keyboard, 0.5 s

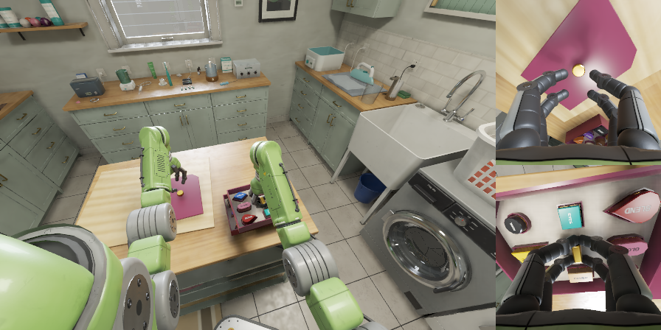R 50 626 408, 1 100 -1, -98 0 -21, 0, tips 19 -6 143, 18 6 144, -18 12 146, -18 -13 146. L -325 635 507, 0 100 0, 48 0 88, 31, tips 18 24 147, 18 -23 147, -18 -23 146, -18 23 147. Base. Head 15 45. Camera 742, -1 72 70, 100 1 0

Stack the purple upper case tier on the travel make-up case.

R> a27 f10 w27 q2
